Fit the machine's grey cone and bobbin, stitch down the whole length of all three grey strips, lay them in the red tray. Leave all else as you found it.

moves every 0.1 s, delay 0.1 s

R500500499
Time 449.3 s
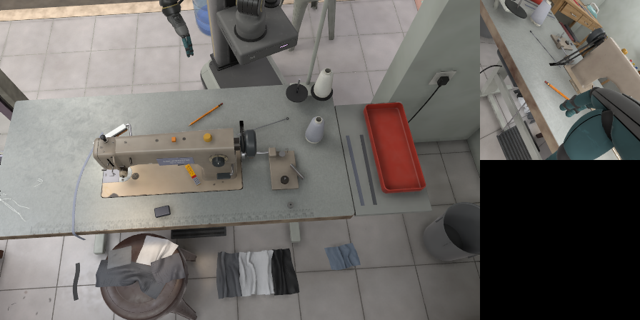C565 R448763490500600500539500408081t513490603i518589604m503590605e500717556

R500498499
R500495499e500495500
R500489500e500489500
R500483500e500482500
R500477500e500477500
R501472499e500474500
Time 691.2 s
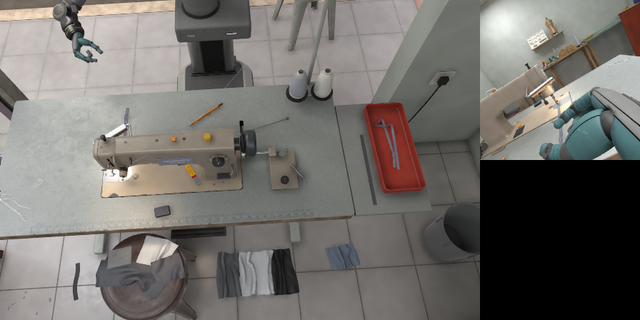C565 R371758475590522464462503408014t513521604i513558605m506537562e396717556

hold
B501500500
B507501500
R500500499 B518504500
B532507500
B545509500
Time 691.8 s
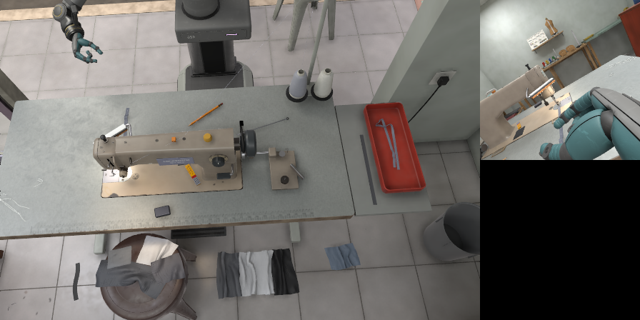C565 R371758472590522463462503408014t513521604i513558605m506537562e397717553

B556511500
B563512500
B566513500
B566513500
B564513500
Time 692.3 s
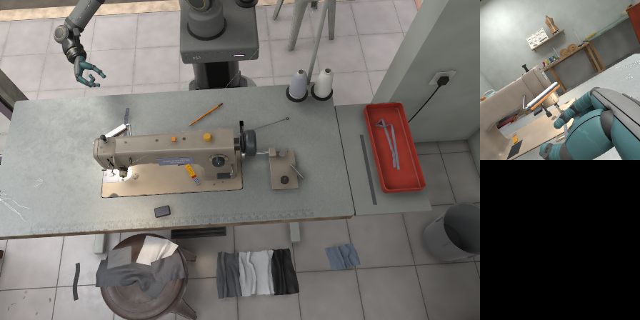C565 R378758445590522464462503408014t513521604i513558605m506537562e403717526

B558511499
B550510499
B538507500
B525505500
B511502500
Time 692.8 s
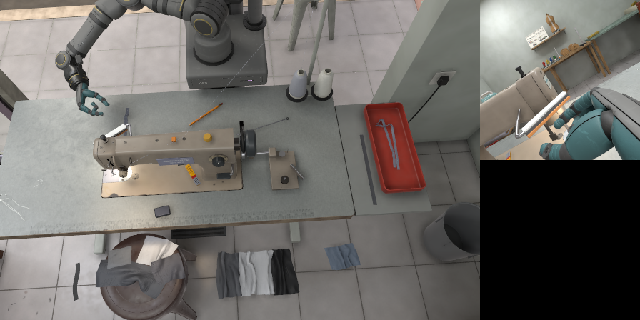C565 R385758416590522464462503408014t513521604i513558605m506537562e411717497

hold
hold
hold
hold
R499510496501500499500
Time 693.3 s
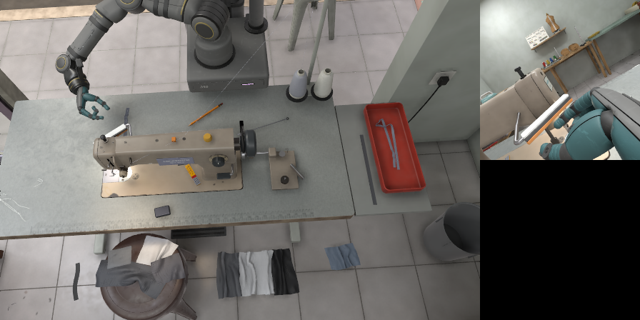C565 R385758415590522463462503408014t513521604i513558605m506537562e411717497

R497522493502501498500
R495538487503501497500
R494548482503502496500
R498549471503502496500
R504545461503502496500
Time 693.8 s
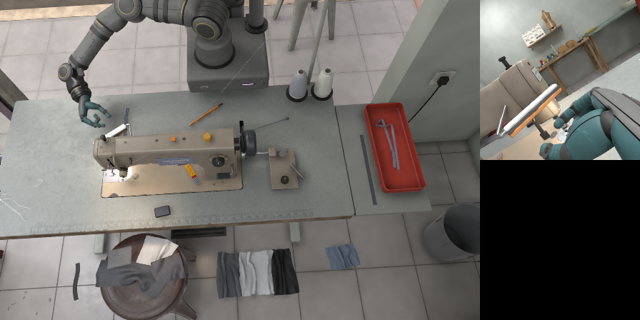C565 R384768412591520463461506408014t513521604i513558605m506537562e409724491

R512532452
R519521450
R527509461
R532502476
R532498491
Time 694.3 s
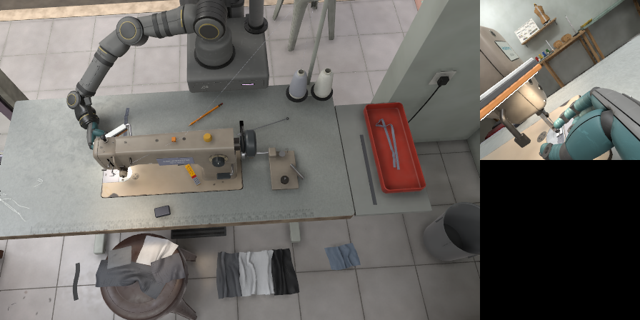C565 R390782393591518462460510409014t513521604i513558605m506537562e409733479

R529497498
R522496503
R516495508
R509494513
R504493517
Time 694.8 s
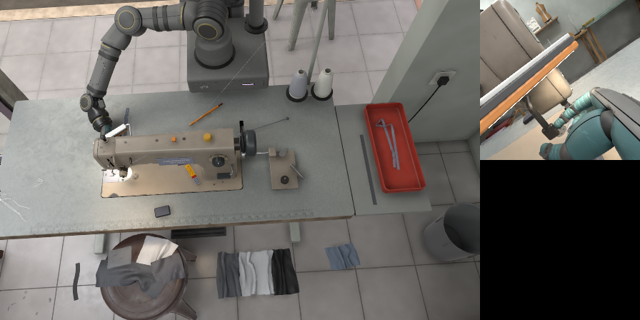C565 R400781393591518462460510409014t513521604i513558605m506537562e409729485

R500491518e502491517
R499489518e502492518
R499486517i501491499
R499486515i502490499
R500490509i502491499
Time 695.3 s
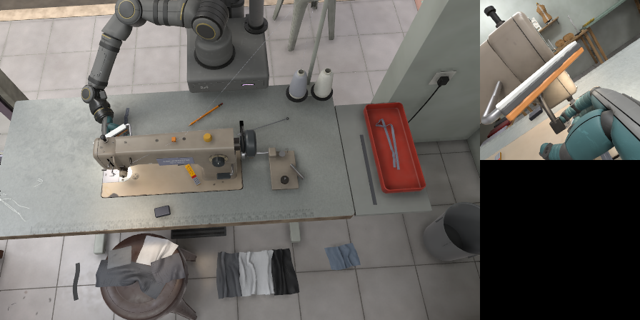C565 R401777400591518462460510409016t513521604i512563606m506537562e409725492

R500494505i502491499
hold
Ri501492499
hold
hold
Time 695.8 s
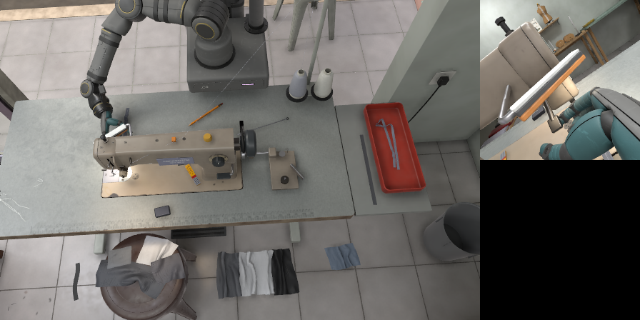C565 R401775402591518462460510409014t513521604i513558605m506537562e410723494

hold
R490504500
R481508501500499502500t500499500i500496499
R476511502500495506500i500497499
R478510503500491510500i500500499
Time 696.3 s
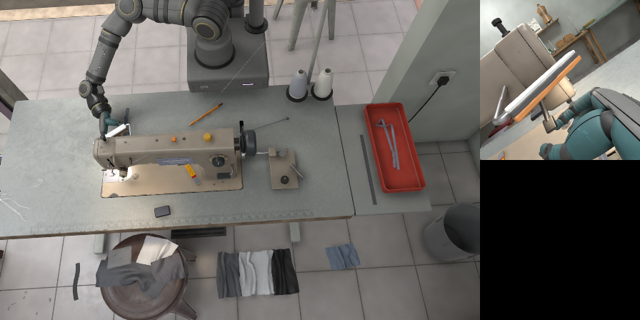C565 R397776402591519463460510409012t513521604i513554605m506537562e409726491

R484508504500488514500i499504500
R488506504500486516500i499505501
R491505504500486517500
R492505503500485517500
R492505504499486517500i500501500
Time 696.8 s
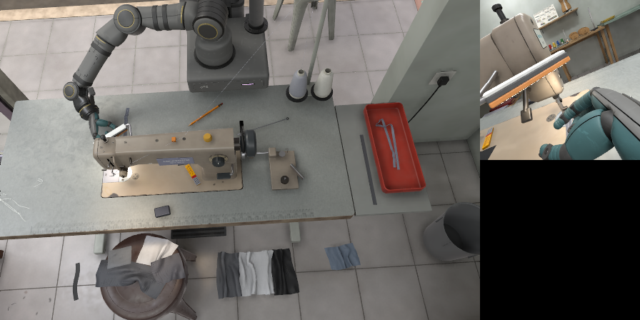C565 R390780405590538479476503403015t512520604i512558605m506537562e408728481

R492505504499485517500
R492505504499486517500
R493505504500486517500
R493505504500486516500
R494504504500487515500
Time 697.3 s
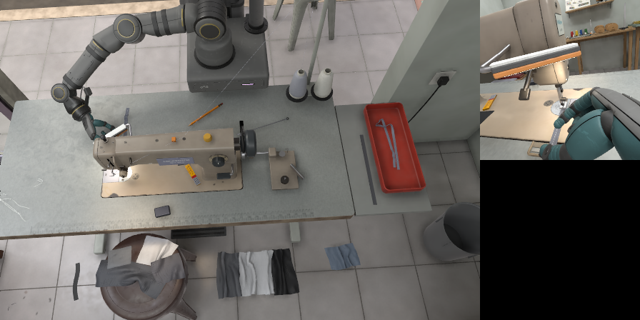C565 R387783407582557495495498400015t512520604i513558605m506537562e409728474

R495503503500489512500
R496502502500492509500
hold
hold
hold
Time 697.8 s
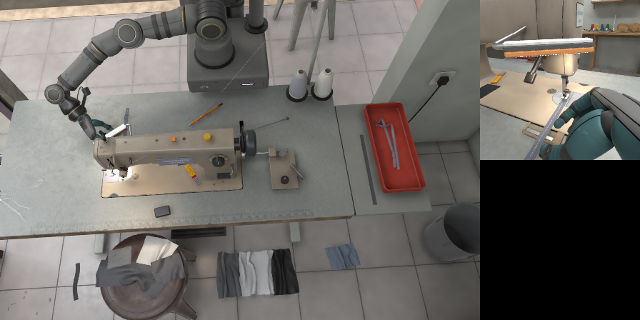C565 R384785409571570506510499401015t512520604i513558605m506537562e409728469

hold
R509507504
R517513508500501501500
R521517511
R519516509500502501500
R512515506500501500500
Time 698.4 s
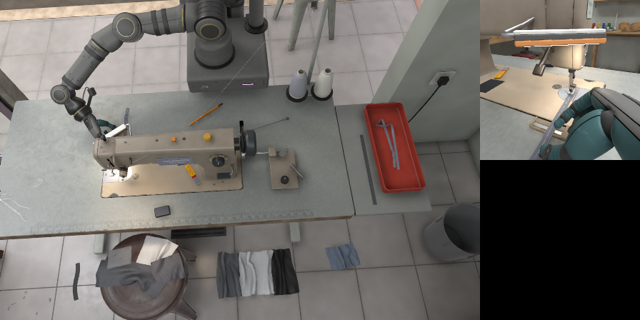C565 R388788411570571506510499401015t512520604i513558605m506537562e409725475

R506514502
hold
R501505499
hold
R501502500t499502500i500498500
Rt499504500i500496500
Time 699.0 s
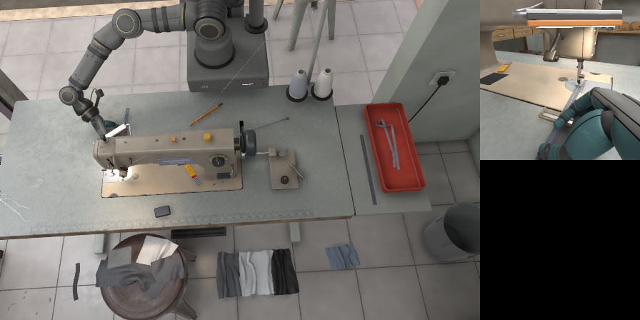C565 R391793413570571505509499400015t514520604i513558605m506537562e408725477

hold
Ri500496500
Rt499504500i500496500
Rt498503500i500496500
Rt498503500i500495500
Rt498504500i500495500
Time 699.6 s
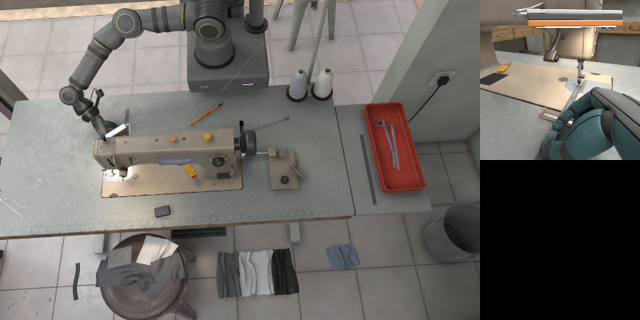C565 R391793413570571505509498400008t514525604i513554606m506537562e408725478

Ri500494500
Rt498504500
Rt499501500i500497499
Rt499505499i501493498m500500499
Rt499506498i501493498m500500497
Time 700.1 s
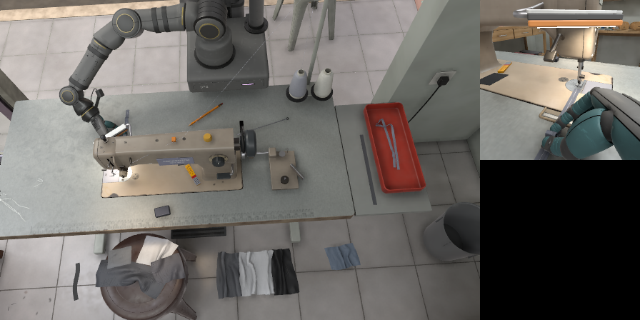C565 R391793413570571505509499400001t515529604i514548605m506537562e408725478

hold
Rm500500497
Rm500500497
hold
R500500499m500500497
Ri500497499
hold
R500499499
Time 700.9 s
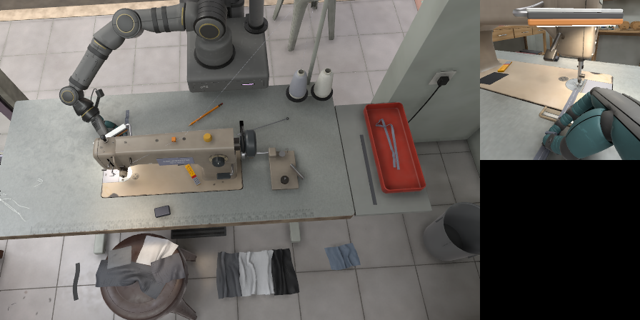C565 R391793413570571506509499400000t515531604i514544605m506537555e408725478

hold
R500498499
Rt498503499i500498499
R500497500m500500501
R500495500
R500490501i500498500
R500485503m500500501
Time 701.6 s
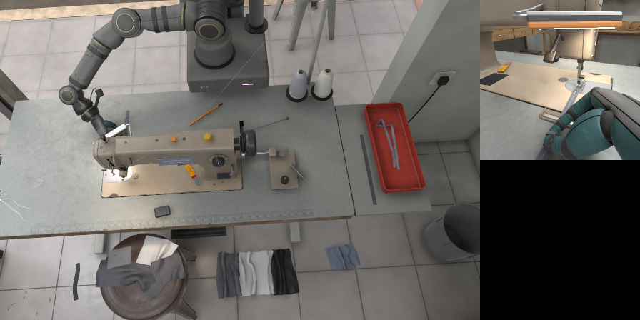C565 R391792413570571506509499400000t514531604i514545605m506537556e408724478

R499480508500501500500
R497472515
R496462520500502501500
R497451519501502502500e507464524
R499444514503501504500e510459520
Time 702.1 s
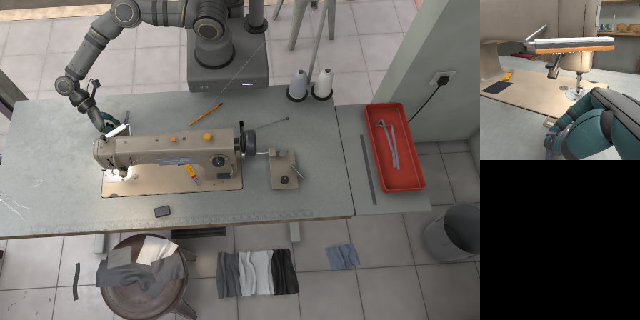C565 R390781418570571504507499400000t513531604i514545605m506537557e410713485

R502440507504500506500
R503439502505499507500t500503500i500497499
R503441499504499507500t501504499i501496498
R503446499504499506500t500505499i501495498m500500499
R502456499503499505500
